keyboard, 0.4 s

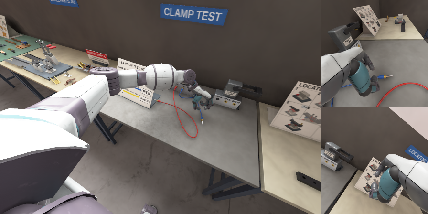R 686 369 277, 13 96 26, 43 -29 85, 11, tips 24 36 134, 26 81 135, 9 55 93. L 278 609 512, 2 93 -36, -100 -1 -7, 11, tips 24 -36 133, 26 -81 135, 9 -55 92. Base. Head 26 49. Camera 678, 0 75 66, 100 0 0

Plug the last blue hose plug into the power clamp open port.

L> d8 f23 s11 e9
